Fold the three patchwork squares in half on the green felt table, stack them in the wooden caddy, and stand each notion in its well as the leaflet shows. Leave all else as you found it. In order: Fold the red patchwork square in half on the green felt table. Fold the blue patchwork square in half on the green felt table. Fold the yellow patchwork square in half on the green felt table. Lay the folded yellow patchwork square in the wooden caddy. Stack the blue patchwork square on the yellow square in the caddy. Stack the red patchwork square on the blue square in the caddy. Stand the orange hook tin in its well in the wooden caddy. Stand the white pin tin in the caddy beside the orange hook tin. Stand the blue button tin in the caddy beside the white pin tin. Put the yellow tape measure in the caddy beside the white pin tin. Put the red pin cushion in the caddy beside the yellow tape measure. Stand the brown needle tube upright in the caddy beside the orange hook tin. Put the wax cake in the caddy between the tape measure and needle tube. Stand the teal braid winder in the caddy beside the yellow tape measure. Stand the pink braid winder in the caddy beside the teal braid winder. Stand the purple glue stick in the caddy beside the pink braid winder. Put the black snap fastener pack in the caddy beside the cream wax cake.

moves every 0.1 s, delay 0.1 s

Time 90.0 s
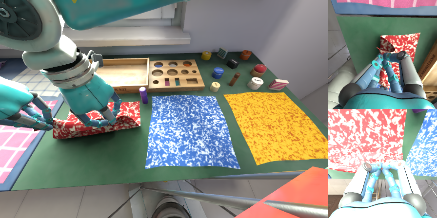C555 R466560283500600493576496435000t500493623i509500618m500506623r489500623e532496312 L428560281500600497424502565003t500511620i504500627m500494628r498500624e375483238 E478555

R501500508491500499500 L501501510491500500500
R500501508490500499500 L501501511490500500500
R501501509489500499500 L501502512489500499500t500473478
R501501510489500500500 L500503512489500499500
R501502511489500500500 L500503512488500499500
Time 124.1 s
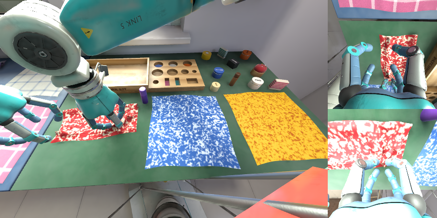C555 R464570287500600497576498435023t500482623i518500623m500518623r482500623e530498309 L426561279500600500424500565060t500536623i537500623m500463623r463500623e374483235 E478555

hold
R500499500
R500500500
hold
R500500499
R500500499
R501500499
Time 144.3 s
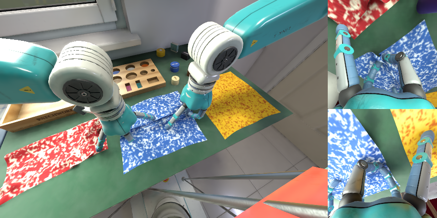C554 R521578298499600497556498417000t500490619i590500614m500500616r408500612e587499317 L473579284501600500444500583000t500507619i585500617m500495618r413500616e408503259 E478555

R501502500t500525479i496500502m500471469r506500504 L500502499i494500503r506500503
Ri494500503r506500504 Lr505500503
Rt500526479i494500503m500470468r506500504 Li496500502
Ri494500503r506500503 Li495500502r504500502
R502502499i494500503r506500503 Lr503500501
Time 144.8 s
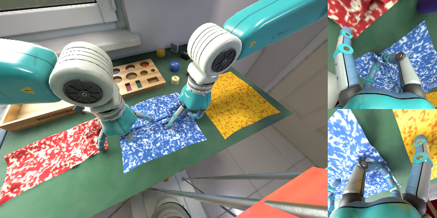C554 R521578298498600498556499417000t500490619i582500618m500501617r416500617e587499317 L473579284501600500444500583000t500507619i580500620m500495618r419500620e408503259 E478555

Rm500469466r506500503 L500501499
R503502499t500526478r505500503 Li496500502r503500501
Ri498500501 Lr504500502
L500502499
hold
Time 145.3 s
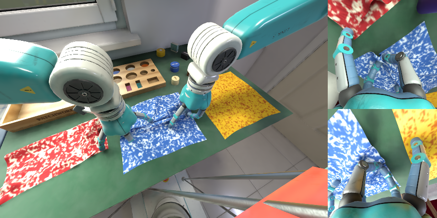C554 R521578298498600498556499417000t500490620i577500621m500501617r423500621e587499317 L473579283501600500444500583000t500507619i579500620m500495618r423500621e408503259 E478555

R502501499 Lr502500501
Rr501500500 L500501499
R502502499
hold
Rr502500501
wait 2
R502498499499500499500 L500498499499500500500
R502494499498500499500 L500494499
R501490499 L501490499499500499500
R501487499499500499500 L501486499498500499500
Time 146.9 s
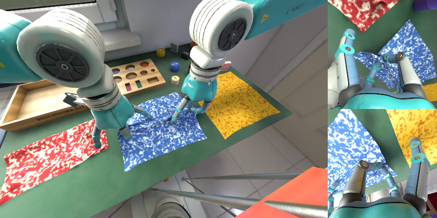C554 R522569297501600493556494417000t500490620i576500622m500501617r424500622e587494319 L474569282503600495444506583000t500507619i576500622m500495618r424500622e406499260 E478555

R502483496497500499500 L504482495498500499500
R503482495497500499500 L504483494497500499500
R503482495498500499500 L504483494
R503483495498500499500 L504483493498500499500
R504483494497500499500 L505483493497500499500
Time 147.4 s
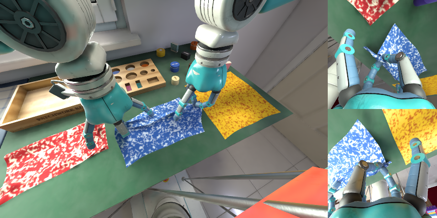C554 R523560295503599489556489418000t500490620i576500622m500501617r424500622e589490321 L476560279505600491445510583000t500507619i575500622m500495618r424500622e405496262 E478555

R504484494 L505484493
R504484494498500499500 L505484492498500499500
R504485494498500499500 L505485492498500499500
R504486494498500499500 L504487492498500499500
R504488494498500499500e503491503 L505489493498500499500
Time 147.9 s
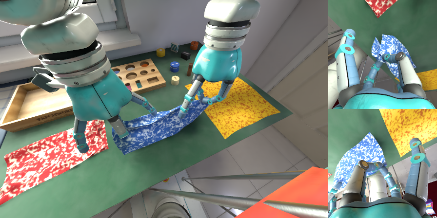C554 R525552292504599485556485418000t500490620i576500622m500501617r424500622e590485322 L478552275507599487445514582000t500507619i575500622m500495618r424500622e405493263 E478555

R504489494498500499500 L505490493498500499500
R504491494498500499500 L505491493
R503492495 L504492494499500500500
R502495497499500500500
L501498498
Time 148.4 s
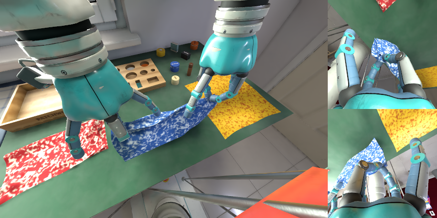C554 R527547290506598482556482419000t500490620i576500622m500501617r424500622e591482322 L480548272508599485445517582000t500507619i575500622m500495618r424500622e406492264 E478555

hold
hold
hold
hold
hold
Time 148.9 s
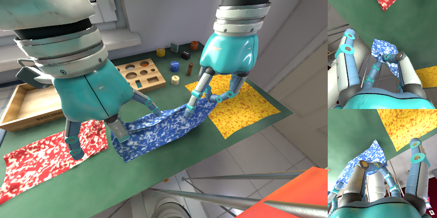C554 R528547290506598481556481419000t500490620i576500622m500501617r424500622e592482322 L481548272508598484445517582000t500507619i575500622m500495618r424500622e406492264 E478555

hold
hold
hold
hold
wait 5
R499501501 L499501502
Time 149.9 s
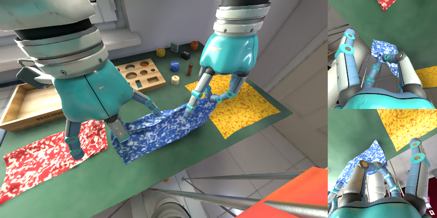C554 R528547290506598481556481419000t500490620i576500622m500501617r424500622e592482322 L481548272508598484445517582000t500507619i575500622m500495618r424500622e406492264 E478555

R498504504 L498504504
R497505506 L497506506
R497505507 L497506507
R496505508 L496505508
R495504510 L496504510
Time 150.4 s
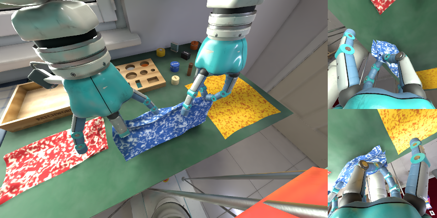C554 R526550293506598481556481419000t500490620i576500622m500501617r424500622e591483322 L479551275508598484445517582000t500507619i575500622m500495618r424500622e405493263 E478555

R495504511 L495504511
R495504512 L495504512
R495505512 L494505512
R494505513 L494505513
R494506513 L494506513
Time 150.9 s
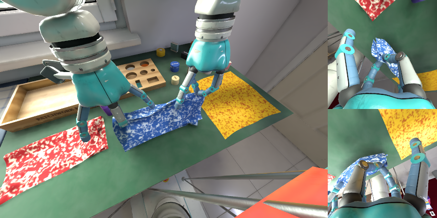C554 R523554299506598481556481419000t500490620i576500622m500501617r424500622e589484322 L476554282508598484445517582000t500507619i575500622m500495618r425500622e405493263 E478555

R494506513501500501500 L494507513
R495508512502500501500 L494509512502500500500
R495509512503501501500 L495510511503500501500
R496511511503500501500 L495510510
R496511510503500501500 L496511510502500501500
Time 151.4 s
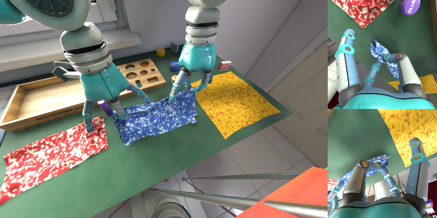C554 R520558307504599484555484418000t500490620i576500622m500501617r424500622e587485323 L473559289507599487445515582000t500507619i575500622m500495618r424500622e405494263 E478555

R496511510503500501500 L496512510503500501500
R496511510503500501500 L496511509503500501500
R496511509503500502500 L496511509503499501500
R496511509503500502500 L496511509504500501500
R496511508503500501500 L496511508503500502500
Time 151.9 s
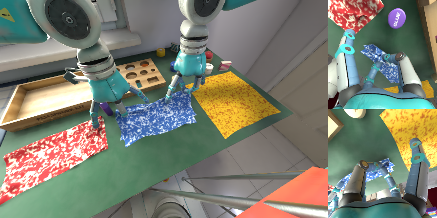C554 R517565313502599489556490418000t500490620i576500622m500501617r424500622e585489322 L471566295505599491444510582000t500507619i575500622m500495618r424500622e407496263 E478555

R497510508504500501500 L496510507503500502500
R497509507503500502500 L497509507503500501500
R497509507503500502500 L497509507503500501500
R498508506503500501500 L497508506503500501500
R498507505503500501500 L497507505503500501500
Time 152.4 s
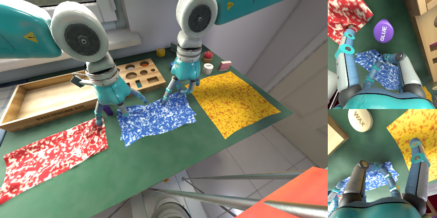C554 R515572317500600495556496417000t500490620i576500622m500501617r424500622e583492321 L469572299503600497444504583000t500507619i575500622m500495618r425500622e409498262 E478555

R498507505503500501500 L498507504502500501500
R498506504502500501500 L499506504502500501500
hold
hold
R500499500 L500499499
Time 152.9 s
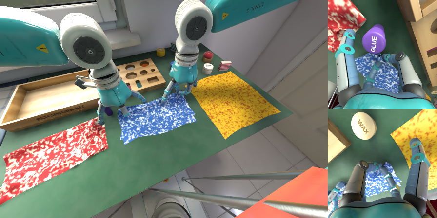C554 R514575319498600498556499417000t500490620i576500622m500501617r424500622e582494321 L468575301501600500444501583000t500507619i575500622m500495618r425500622e410499262 E478555

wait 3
Rt500523481i501500499m500472471r498500499 Lt500478482i502500499m500528473r498500499
Rt500508493i509500495m500491491r490500495 Lt500493494i510500495m500511491r490500495
Rt500489502i518500489m500517504r484500490 Lt500514502i515500491m500486503r488500494
Rt500482503i515500491m500528506r485500490 Lt500521504i517500489m500476505r486500491
Rt500479504i511500493m500531506r487500490 Lt500524504m500472506r490500493
Rt500488502i507500495m500519503 Lt500513503i508500494m500483504
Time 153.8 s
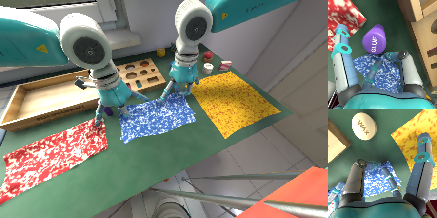C554 R514575320498600498556499417015t500483621i589500614m500511620r412500615e582494321 L467575301501600500444501583016t500517621i588500615m500487619r412500616e410499262 E478555

Rt500496501m500507501 Lt500504500m500494501
Lt500499500r497500497
R500496499t500501500 L500496499r497500497
R500492499i501500499 L500492499r497500497
R500488499 L500488499
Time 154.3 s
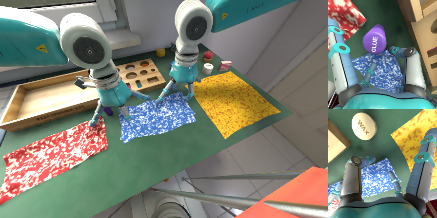C554 R514575319498600498556499417045t500471624i595500609m500529623r404500608e582494321 L467575301501600500444501583044t500529623i596500609m500471623r408500612e410499262 E478555

R501486499 L501486499r497500497
R501483498 L501483499
R501481498 L500481499
R500480497e502487504 L501480497
R501480496 L502480496
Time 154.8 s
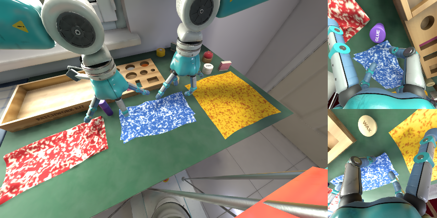C554 R515567319498600498556499417044t500471623i595500610m500529623r404500608e584490322 L467567301501600500444501583044t500529623i596500609m500471623r409500613e408495263 E478555

R502480495 L502480496
R502481495 L502481495
R502482494 L502482494
R503483494 L503483494
R503486494 L503486494
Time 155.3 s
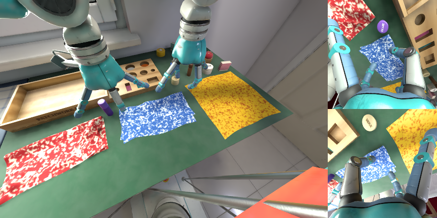C554 R515557317498600498556499417044t500471623i595500610m500529623r404500608e585484323 L468558299501600500444501583044t500529623i596500609m500471623r409500613e405491264 E478555

R502489494 L503489495
R501492496 L501492496
hold
R501498499
hold
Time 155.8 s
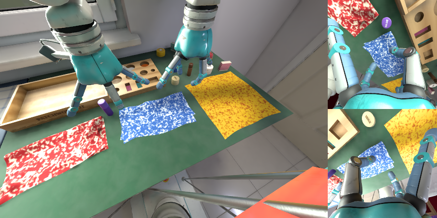C554 R516553315498600498556499417044t500471623i595500610m500529623r404500608e587481324 L469553297501600500444501583044t500529623i596500609m500471623r409500613e404489265 E478555

hold
R500499499 B500500497
B500500487
B500500471
L502498499 B500499456
R502499499500501500500 B500498446
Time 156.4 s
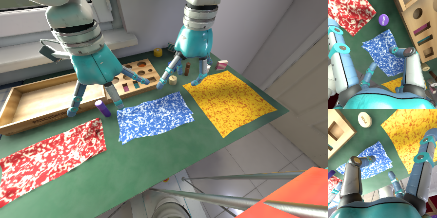C554 R518553314498600498555499416044t500471623i595500610m500529623r404500608e588481322 L470553297501600500445501584044t500529623i596500609m500471623r409500613e405489266 E478555

B500496438
B500495432
L501499500 B500492431
B500490432
B500487436
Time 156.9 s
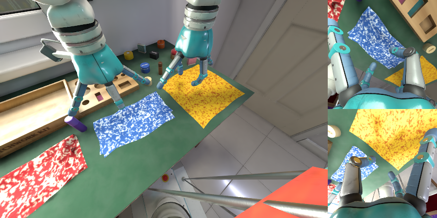C555 R520551313499600498554499416044t500471623i595500610m500529623r404500608e590480321 L473551296501600500445501584044t500529623i596500609m500471623r409500613e407487265 E478555

B501485443
B502483453
B503481466
B503479480
hold
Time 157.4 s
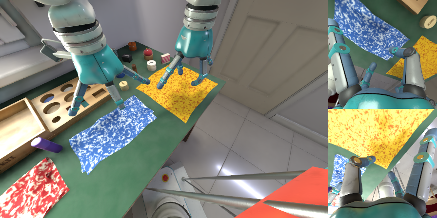C555 R518552313498600498555499416044t500471623i595500610m500529623r404500608e589481322 L472553296501600500444501583044t500529623i596500609m500471623r409500613e406488264 E478555

R499498499 L499499499
hold
hold
hold
B500500500 E501495
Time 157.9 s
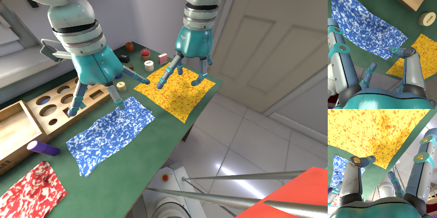C555 R517552313499600498556499417044t500471623i595500610m500529623r404500608e587481323 L471553295501600500443501582044t500529623i596500609m500471623r409500613e406488262 E478555

E505477
E511448
E518415
E525386
R499499500 E529366
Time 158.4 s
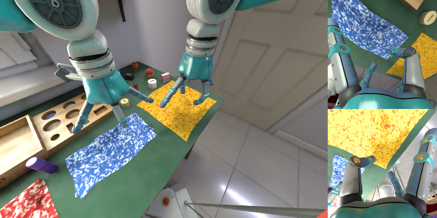C548 R521554311498600498553499415044t500471623i595500610m500529623r404500608e592483319 L474555294501600500446501584044t500529623i596500609m500471623r409500613e408490264 E480545

L500498498 E531357
E530360
E527376
E521403
E513437
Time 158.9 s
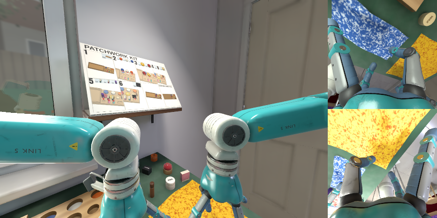C506 R528570308498600498541499409044t500471623i595500610m500529623r404500608e599499305 L479571298501600500458501591044t500529623i596500609m500471623r409500613e410506277 E489503

R501498498
L501499500
hold
hold
hold
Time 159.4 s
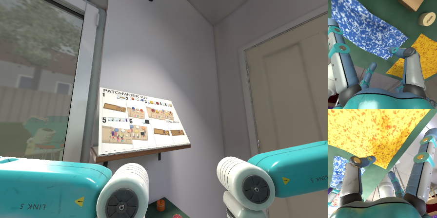C490 R535578303498600498533499406044t500471623i595500610m500529623r404500608e606507295 L486579297501600500466501594044t500529623i596500609m500471623r409500613e415514282 E492490

hold
hold
E500511
E500536
E500569
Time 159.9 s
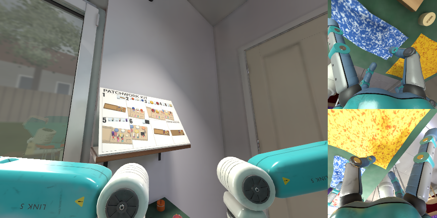C490 R535578303498600498533499406044t500471623i595500610m500529623r404500608e606507295 L486579297501600500466501594044t500529623i596500609m500471623r409500613e415514282 E492490

E500601
E500625
E500638
E500636
E500620
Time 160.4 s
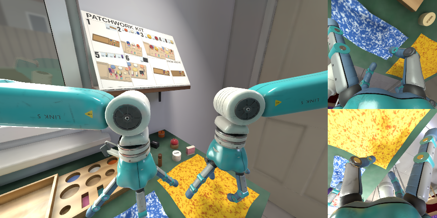C516 R536570301498600498533499406044t500471623i595500610m500529623r404500608e606499292 L486571295501600500466501594044t500529623i596500609m500471623r409500613e415506279 E492521

E500591
E500554
hold
hold
hold
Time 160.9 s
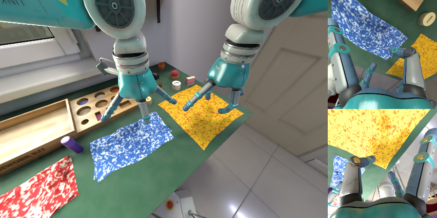C547 R538555306498600498533499406044t500471623i595500610m500529623r404500608e608484297 L488556300501600500466501594044t500529623i596500609m500471623r409500613e417491285 E492547

hold
hold
hold
hold
L500498499
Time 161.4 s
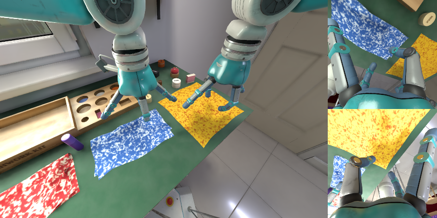C548 R538555306498600498533499406044t500471623i595500610m500529623r404500608e608484298 L488556300501600500466501594044t500529623i596500609m500471623r409500613e417491285 E492548

R500498499e501502500 Le499502501
Re501504501 Le499504502
Re502505501 L500498499e499506502
Re502506502 Le498507503
Re502507502 Le498508503
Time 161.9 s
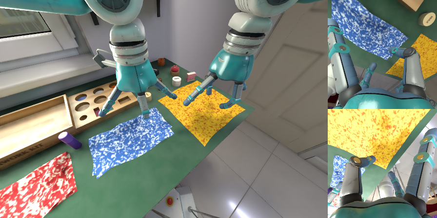C548 R536555310498600498534499406044t500471623i595500610m500529623r404500608e607486302 L487556304501600500465501594044t500529623i596500609m500471623r409500613e416493288 E492548

R500497499e502508502 Le498509503
R500497499e502508502 Le499509503
Re501509502 Le499510503
Re501509502 Le499509504
Re501509502 Le499510504
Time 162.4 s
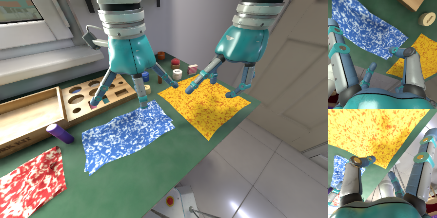C548 R535544307498600498534499406044t500471623i595500610m500529623r404500608e607479300 L485545300501600500465501594044t500529623i596500609m500471623r409500613e413487287 E492548

Re501509502 Le499510504
R499498499e501509502 Le499510504
Re501509502 Le500509503
R500499499e501507501 L500499499e500507502
Re501505501 Le500506502
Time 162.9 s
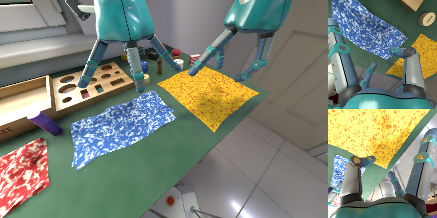C548 R538532303498600498534499406044t500471623i595500610m500529623r404500608e610472298 L488533297501600500465501594044t500529623i596500609m500471623r409500613e416480286 E492548

hold
L500500500
hold
hold
hold
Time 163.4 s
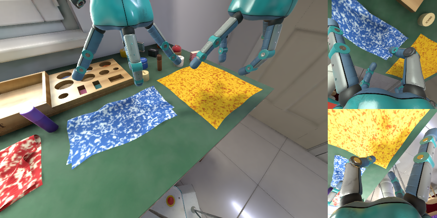C549 R538527308498600498534499406044t500471623i595500610m500529623r404500608e610468302 L488528302501600500466501594044t500529623i596500609m500471623r409500613e415476291 E492548

hold
R503500504500498501500t500499500m500501500 L505499500500498500500t500501500m500499500
R507500509500496501500 L510499502500496500500
R511500513500494500500 L514499505500494500500
R512500516500494500500 L516500506500493500500
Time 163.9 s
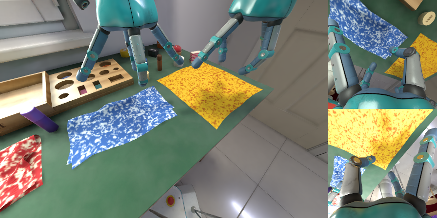C549 R539527310498600498536499407045t500471623i595500610m500529623r404500608e611468302 L490528303501600499463501593045t500529623i596500609m500471623r409500613e417476292 E492548

R513501518500493500500 L518500507501493500500
R515501520500492500500 L520500507501493500500
R516502522500492500500 L522501508500492500500
R517503523500492500500 L522503508500492500500
R517504524500492500500 L523504508500492500500
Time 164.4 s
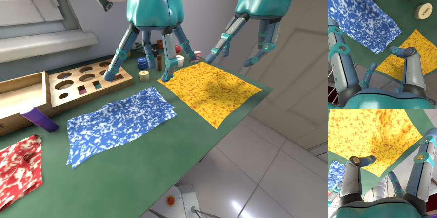C549 R546529321498600498549499413046t500470623i595500610m500530623r404500608e615467299 L500529307501600500451501587046t500530623i596500609m500470623r409500613e428477293 E492548

R517504524501492500500 L523504508501492501500
R517505523501492500500 L523505508501492501500
R516506522500492501500 L522506508500492500500
R515507521500492501500 L521507507500492499500
R514507520501492500500 L519508506501492500500
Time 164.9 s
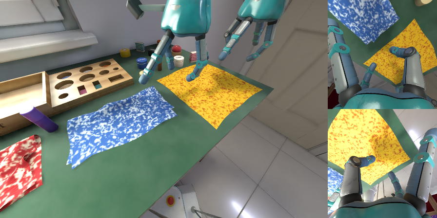C549 R555532334498600498562500421046t500470623i595500610m500530623r404500608e617468298 L512532312500600500438500578046t500530623i596500609m500470623r409500613e442477293 E492548

R512508517501493500500 L516509505501493500500
R510510514501493500500 L513509504500493500500
R507511510500494500500 L509510502500494500500
R505509506500495500500 L505509501500495500500
R503505502 L502505500
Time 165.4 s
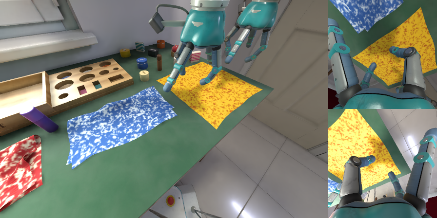C549 R562538343497600498572500430046t500470623i595500610m500530623r404500608e616471298 L521538315500600500428500569046t500530623i596500609m500470623r409500613e452480290 E492548

hold
hold
hold
hold
R499500499 L500501499
R498503499 L500504498
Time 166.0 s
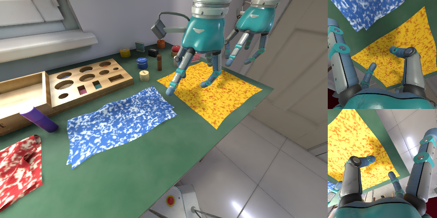C549 R562540344497600498573501432046t500470623i595500610m500530623r404500608e616472298 L521539315500600500426500567046t500530623i596500609m500470623r409500613e453480290 E492548

R497506499 L499506498
R497507499 L499507498
R498508499 L499509498501500500500
R499509499501499499500 L500510498
R499509499 L500510498
